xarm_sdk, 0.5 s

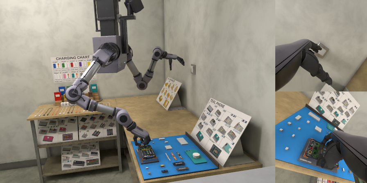R 271 -395 56, 0 1 -100, 98 18 0, 6, tips 15 30 108, 22 59 110, 5 43 68, -12 41 60, -27 38 55. L 480 346 444, 35 24 -91, -93 1 -35, 96, tips 15 12 123, 26 -105 124, 5 -106 125, -16 -106 122, -40 -102 103. Base. Camera 474 -1578 665, -18 96 -22, 98 17 -5
right.set_servo_cartesian([271.0, -395.2, 56.0, 179.9, -0.7, 100.4])
right.set_gripper_position(53)
right.move_thumb(15.3, 30.3, 108.4)
right.move_index(22.0, 59.3, 110.0)
right.move_middle(5.0, 43.4, 68.5)
right.move_ring(-11.5, 41.0, 60.4)
right.move_little(-27.3, 38.5, 55.1)
left.set_servo_cartesian([480.0, 345.5, 444.5, -158.6, 13.2, -85.7])
left.set_gripper_position(850)
left.move_thumb(15.0, 12.0, 123.1)
left.move_index(25.9, -105.4, 124.4)
left.move_middle(5.0, -106.2, 125.3)
left.move_ring(-16.1, -106.3, 121.7)
left.move_little(-39.7, -102.0, 103.2)
base.move(0.0, 0.0, 0.0)

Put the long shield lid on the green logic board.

right.set_servo_cartesian([267.8, -386.8, 47.0, 179.9, -1.0, 100.7])
right.set_gripper_position(0)
right.move_thumb(16.5, 33.8, 107.0)
right.move_index(22.0, 55.6, 108.5)
right.move_middle(5.0, 43.4, 69.0)
right.move_ring(-11.4, 41.0, 60.3)
right.move_little(-27.1, 38.6, 55.0)
left.set_servo_cartesian([480.1, 345.3, 444.3, -158.7, 13.2, -85.7])
left.move_thumb(15.0, 11.9, 123.1)
base.move(0.0, 0.1, 0.0)
